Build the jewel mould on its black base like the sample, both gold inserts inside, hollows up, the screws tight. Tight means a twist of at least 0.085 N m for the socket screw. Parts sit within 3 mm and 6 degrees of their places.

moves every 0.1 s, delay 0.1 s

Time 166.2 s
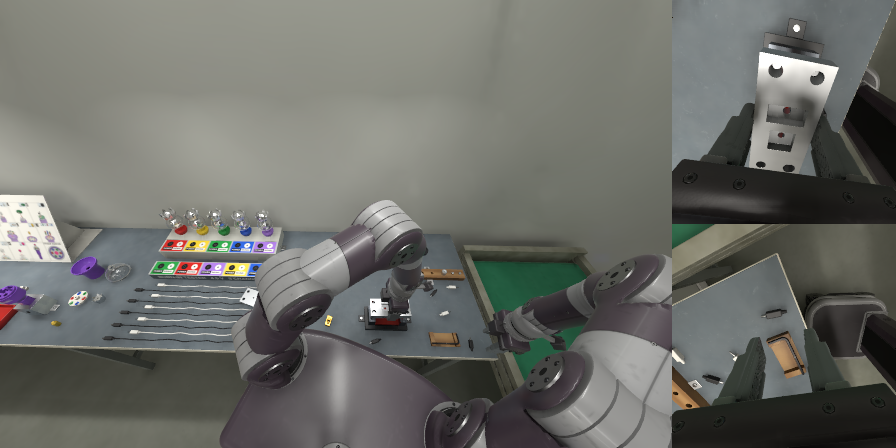C549 R616687296500600501476501403041e596564277 L544690321496600500496500400058e519570306

L498498499500500504500
L498499499
L499501499500500501500
L499503499
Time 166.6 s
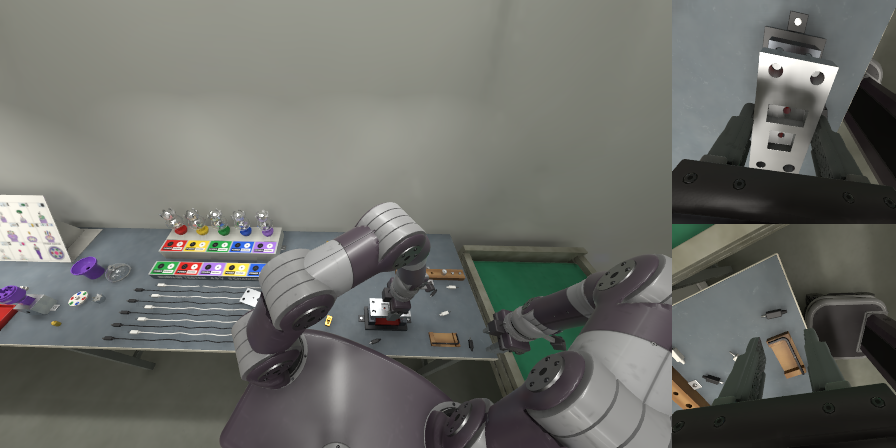C549 R616687296500600501476501403041e596564277 L544690321492600500496500400058e520571306

L499504499
L498504500
L498504500
L499504499
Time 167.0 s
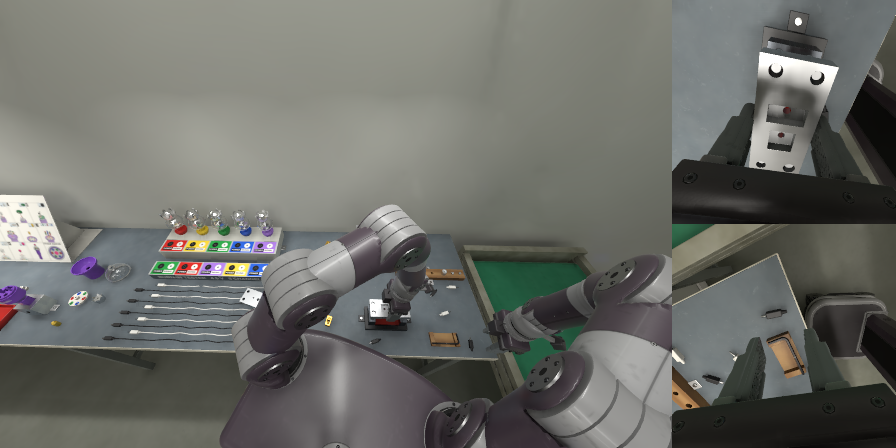C549 R616687296500600501476501403041e596564277 L544692321492600500496500400058e521572306

L499504499
L499504499
L499504500
L499504500
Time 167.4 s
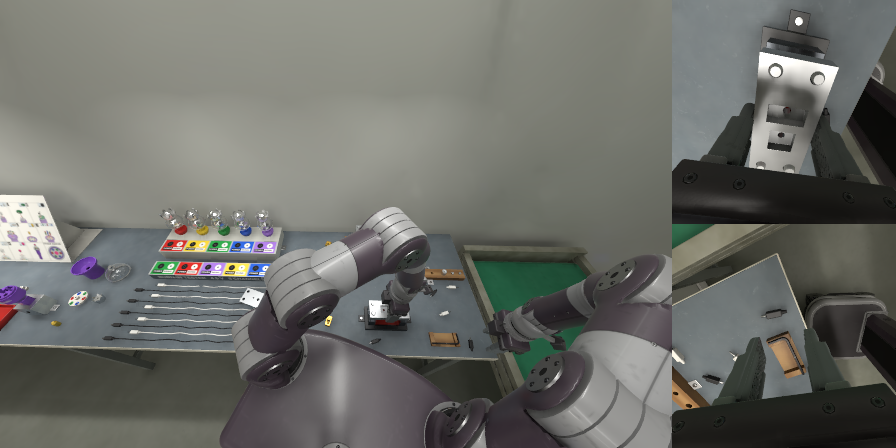C549 R616687295500600501476501403041e596564277 L544695321492600500496500400058e522575307

L498504500
L498504499
L499504499
L499504499
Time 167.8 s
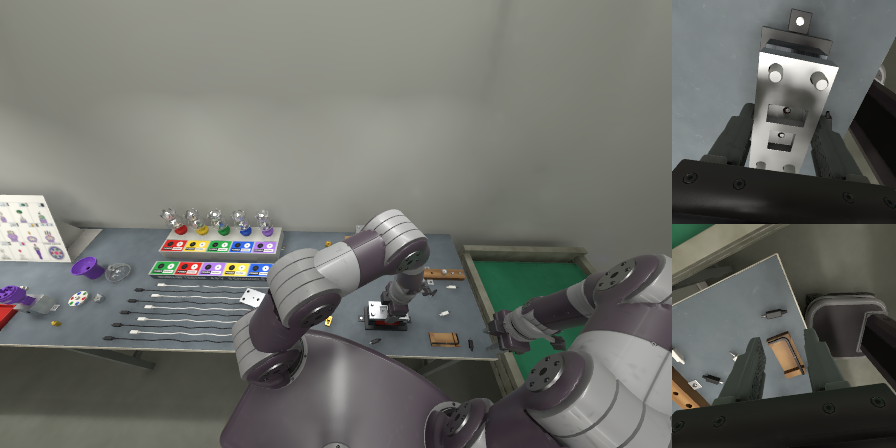C549 R616687295500600501476501403041e596564277 L544697321492600500496499400058e523576307

L499504500
L499504500
L498506500501500500500
L498505500
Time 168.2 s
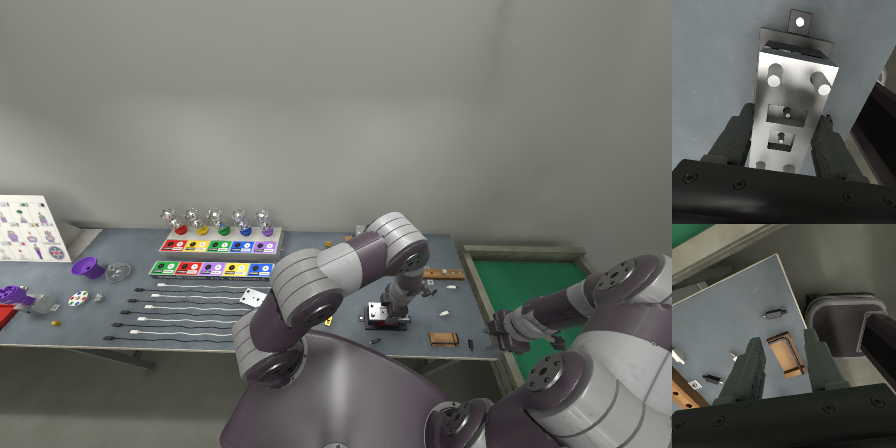C549 R616687296500600501476501403041e596564277 L544700321492600500496499400058e524579308

L498505500
L499498500
hold
hold
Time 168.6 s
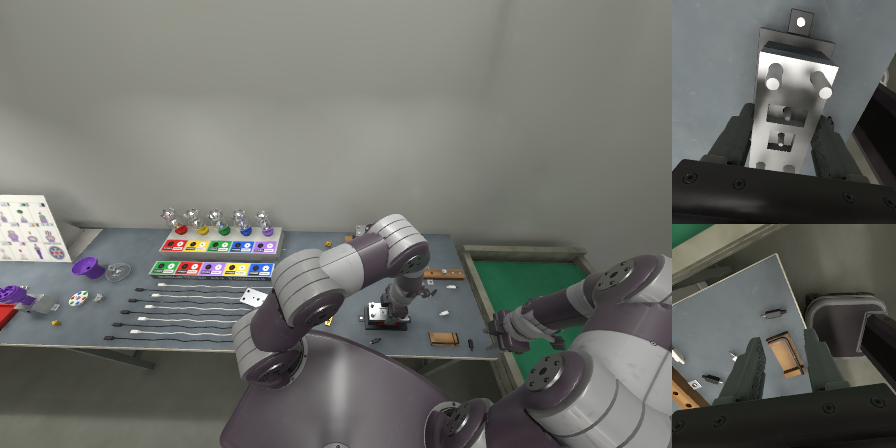C549 R616687296500600501476501403041e596564277 L544700321491600500496500400058e524579308

hold
hold
hold
L498499500500500500512
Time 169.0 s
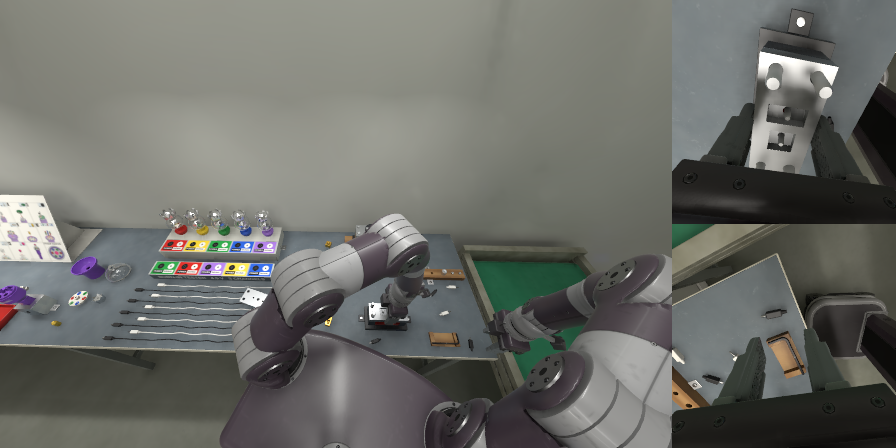C549 R616687296500600501476501403041e596564277 L544700321491600500496500400058e524579307

hold
hold
hold
hold
L499494499500500497500
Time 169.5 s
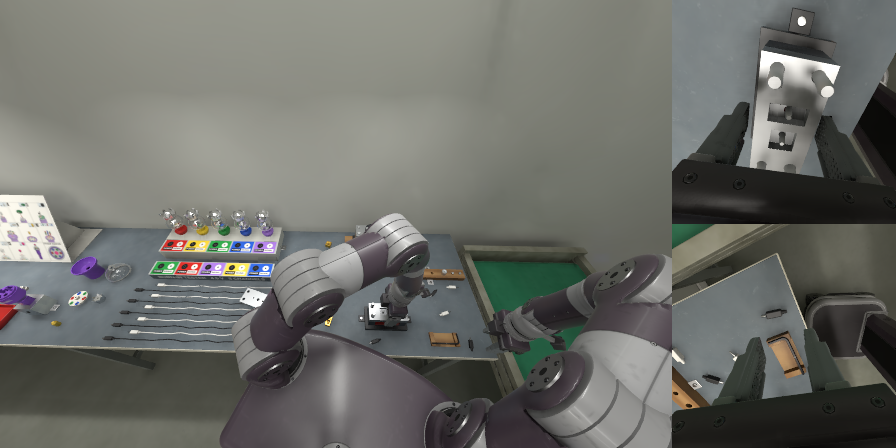C549 R616687296500600501476501403041e596564277 L544700321491600500496500400070e524579307

L501484500500500493500
L501473500500500492500
L498465501500501496500
L493463508500506499500
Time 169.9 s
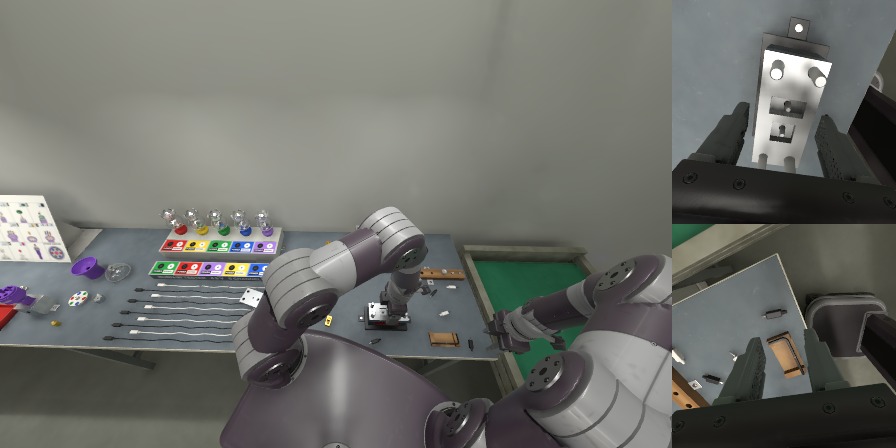C549 R616687296500600501476501403041e596564277 L544693321500600500496500400070e519570306

L486468519500513500500
L478477533499521500500
L470487545499529501500
L464495553500534501500
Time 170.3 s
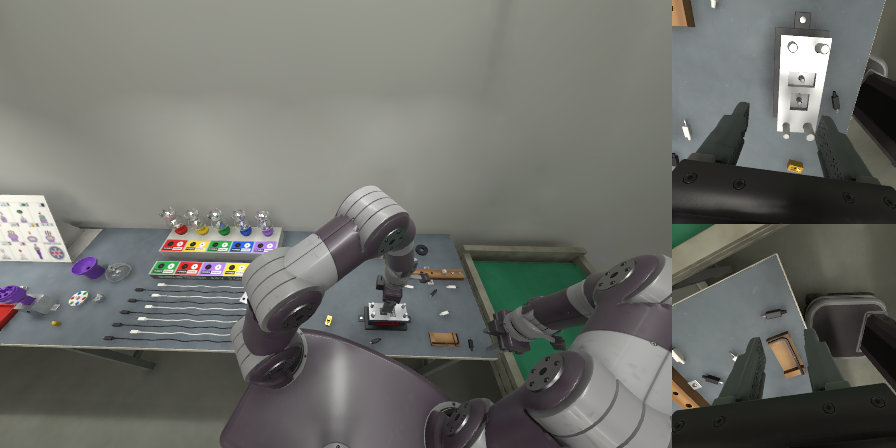C549 R616687296500600501476501403041e596564277 L538681331500600500474500403070e509562312

L463502555501536500500
L463506554501536500500
L464509554501536501500
L464512553501535501500
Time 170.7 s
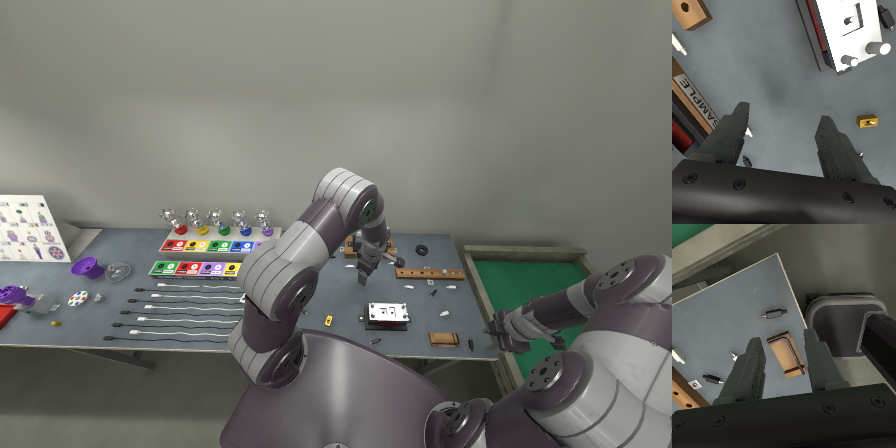C549 R616687295500600501476501403041e596564277 L524682353500600499430500428070e500566325

L464515554501535500500
L464517553501534500500
L464518553501534501500
L464520552501534501500
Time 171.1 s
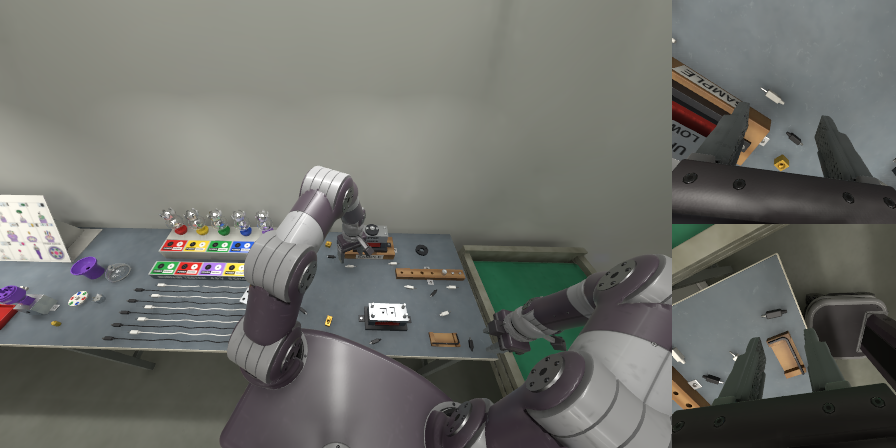C549 R616687295500600501476501403041e596564277 L510688375500600499405500470070e492576338

L465522552502534500500
L467524549502532500500
L470525544501530500500
L476523534501523500500
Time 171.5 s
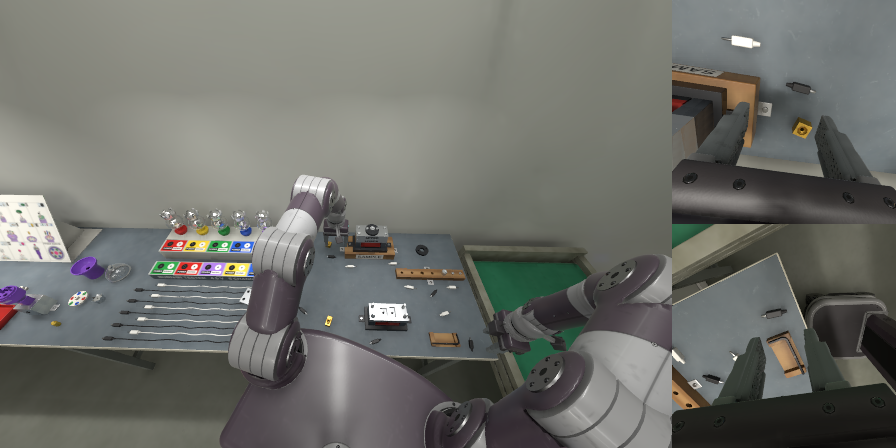C549 R616687295500600501476501403041e596564276 L496698395500600499401500517070e484592349

L484520521501514500500
L492513510502507501500
hold
hold
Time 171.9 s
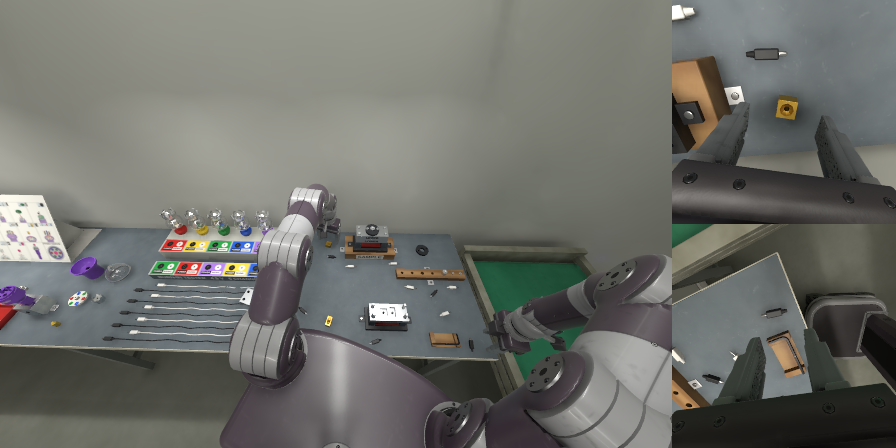C549 R616687295500600501476501403041e597564276 L491705403500600500406500535070e482601352

hold
L500500499500500500500
hold
L499500500500500500468
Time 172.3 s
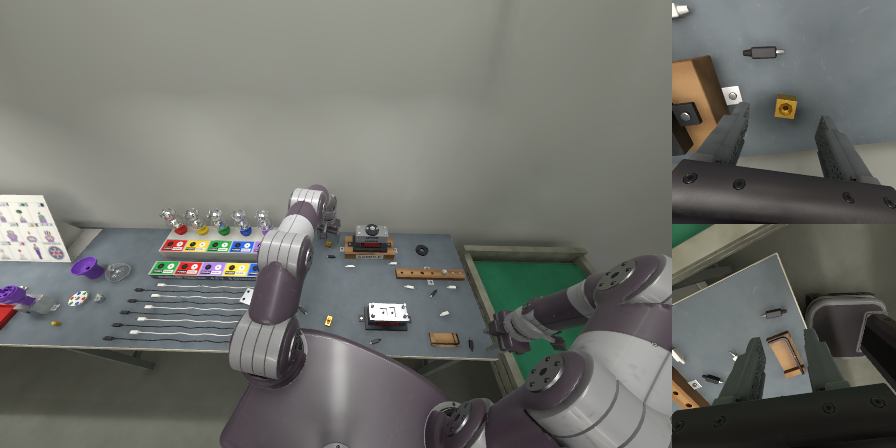C549 R616687295500600501476501403041e596564276 L491705403499600500406499535070e482601352

L498503500500499500500
L498508500500497500500
L498515500
L498518500500498500500
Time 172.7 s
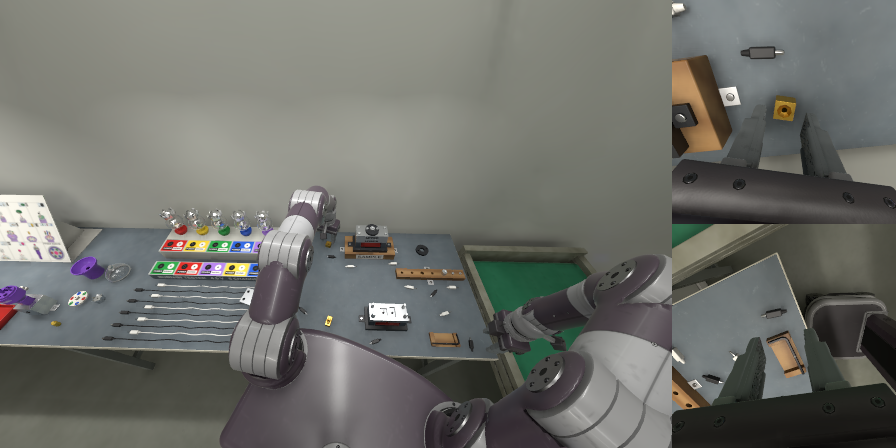C549 R616687295500600501476501403041e596564277 L490708404499600500405499533038e481604353

L499515499
L500510499
L500504499
hold
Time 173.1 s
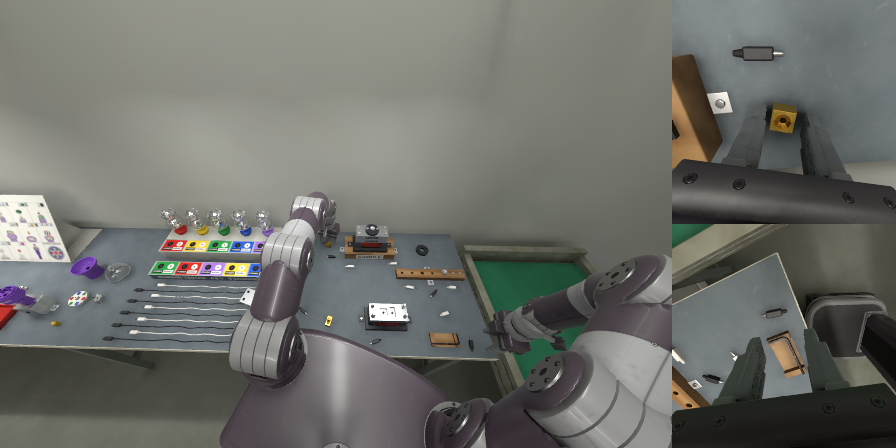C549 R616687295500600501476501403041e596564276 L490714404499600500405499532038e481609353

hold
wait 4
L500499498
hold
hold
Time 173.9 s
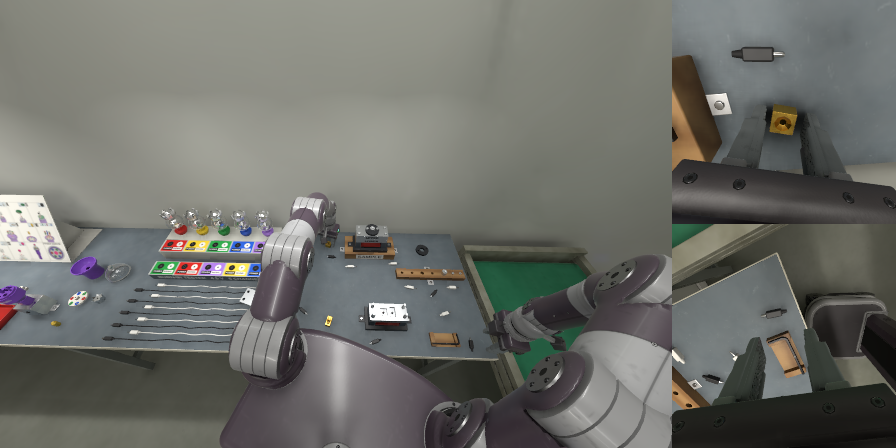C549 R616687295500600501476501403041e596564276 L490714404499600500405499532038e481609353

L500499499500500500462
hold
hold
hold
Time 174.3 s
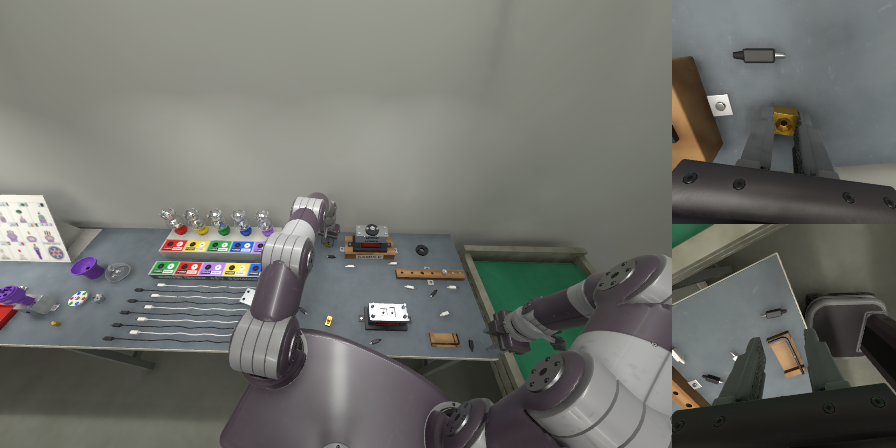C549 R616687295500600501476501403041e596564276 L490714404499600500405499532024e482609353

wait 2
L499490499
L501482497501499500500
L506476489501493500500
L513475477500486500500
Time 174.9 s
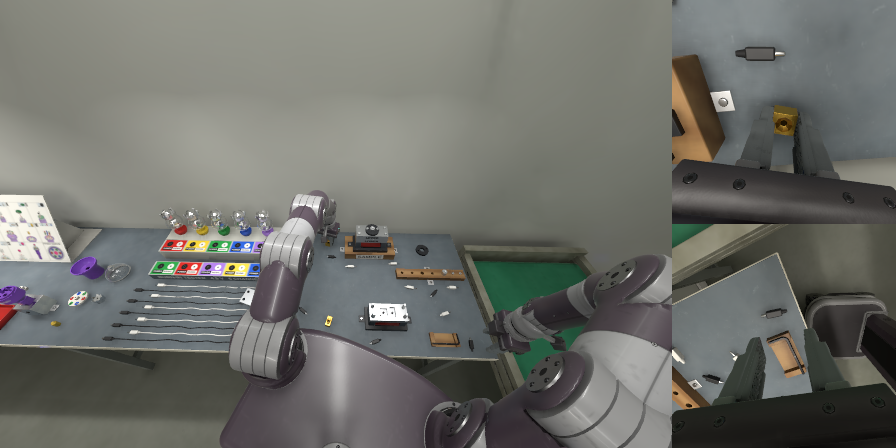C549 R616687295500600501476501403041e597564276 L491709403499600501405499530024e482602352

L521473463499477500500
L528472453499471500500
L531472447499467500500
L532473445499466499500
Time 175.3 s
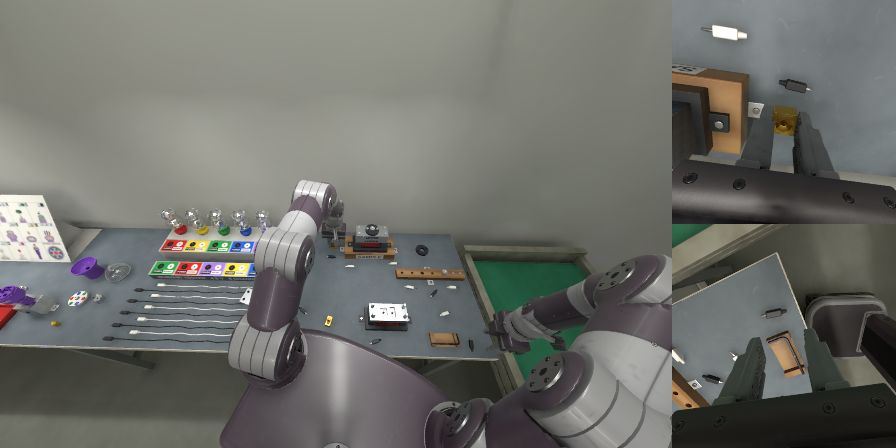C549 R616687295500600501476501403041e596564276 L500698388499600501400499496024e489584343

L532475444499465499500
L532477444499465500500
L533479443499465500500
L534481442499464499500
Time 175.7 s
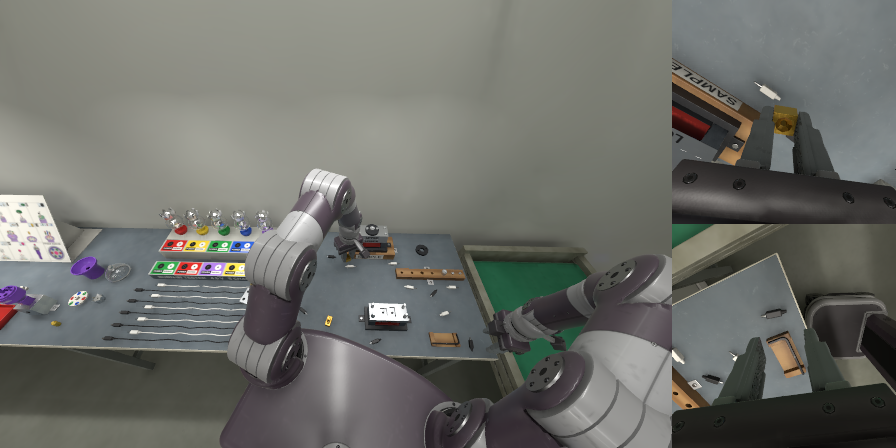C549 R616687295500600501476501403041e596564277 L512689368499600501411500454024e496573333

L534484441499463499500
L534486442499463499500
L534490441498463499500
L534496442499464499500
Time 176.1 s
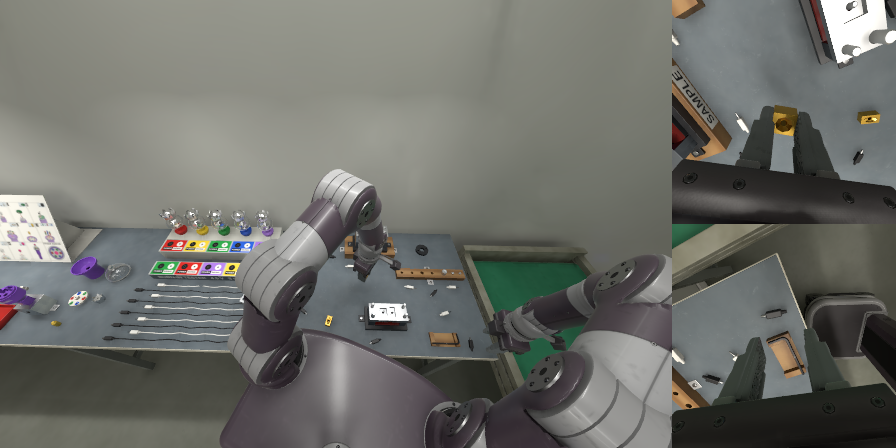C549 R616687295500600501476501403041e596564277 L526683345499600502446501416024e504564318

L530506449499468500500
L524515458499473500500
L515520473499483499500
L506519486499492499500
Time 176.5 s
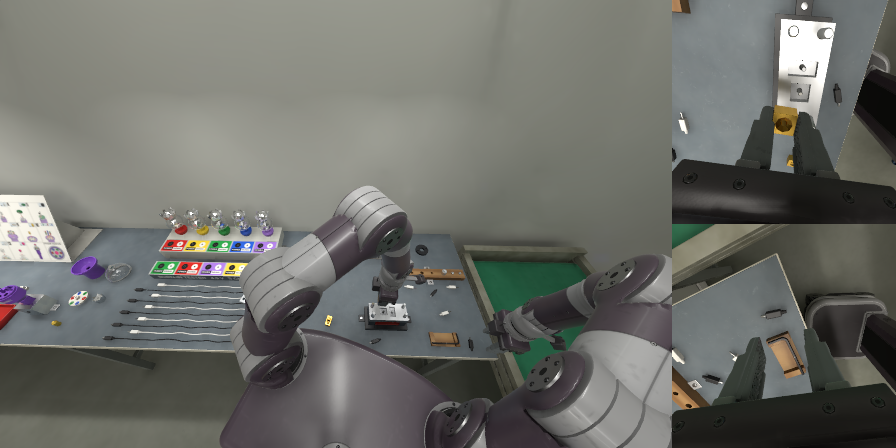C549 R616687296500600501476501403041e596564277 L540686323499600501492501400024e515566306

L501512495
L499504498500499499500
hold
hold
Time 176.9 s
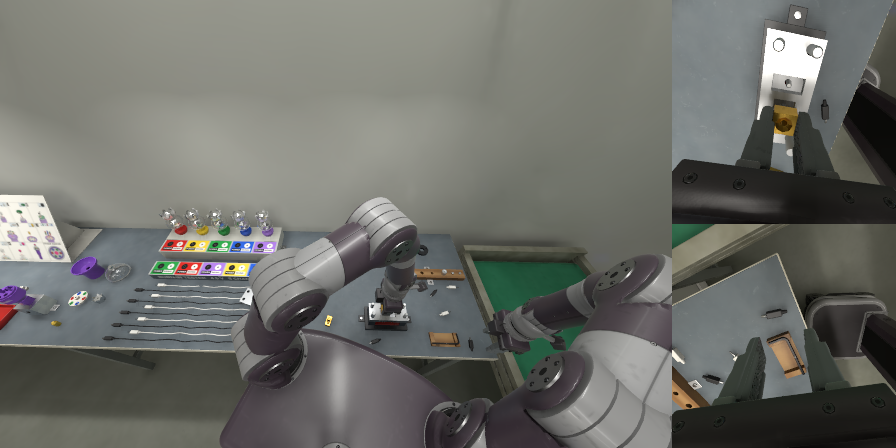C549 R616687296500600501476501403041e596564277 L541690320500600500496500400024e517568306

hold
L499501500
L499502501
L498503500
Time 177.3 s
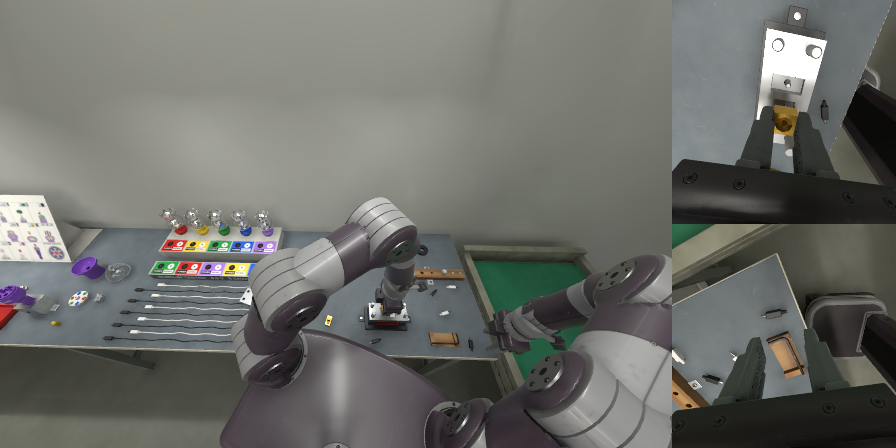C549 R616687296500600501476501403041e596564277 L541691321500600500496500400024e517569306

L498504500
L499505499
L499505500
L499505500
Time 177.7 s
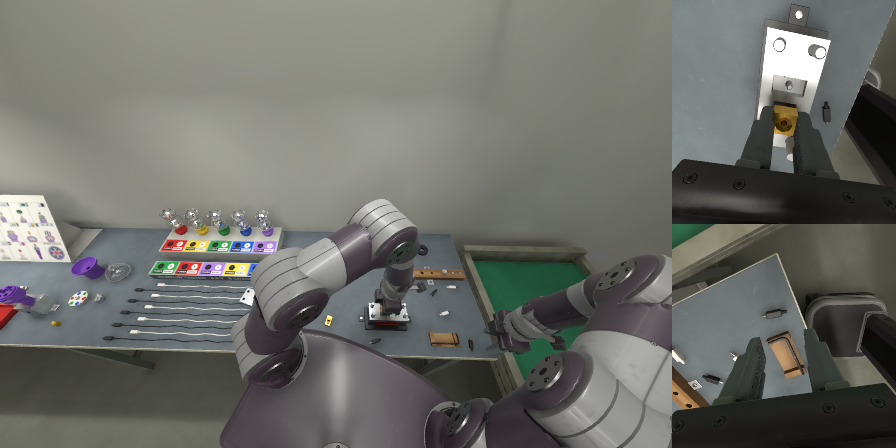C549 R616687296500600501476501403041e596564277 L540693321500600500496500400024e518571307

L499504500
L499504499
L499504499
L499504499
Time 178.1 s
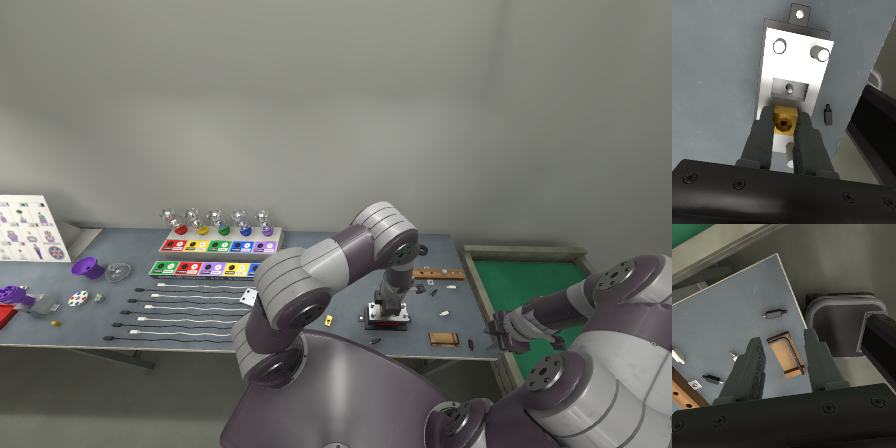C549 R616687296500600501476501403041e596564277 L540695321500600500496500400024e519572307

L499504500
L499504500
L499505500
L499499499
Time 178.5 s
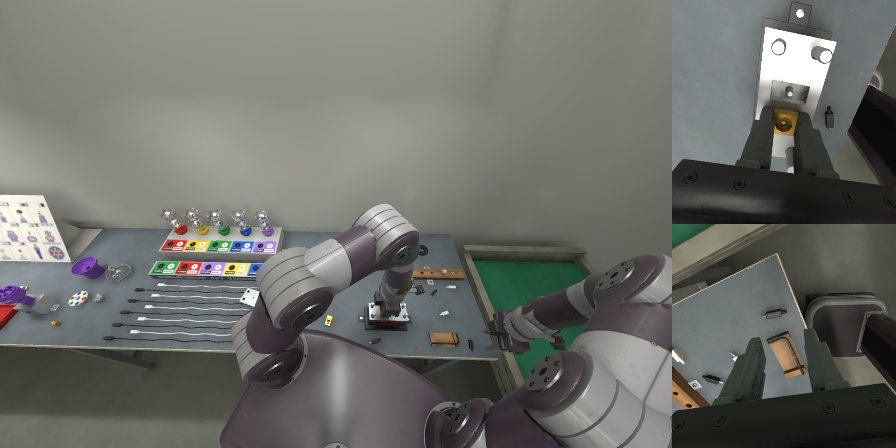C549 R616687296500600501476501403041e596564277 L541696321500600500496500400024e519574308

hold
L499499500
hold
hold
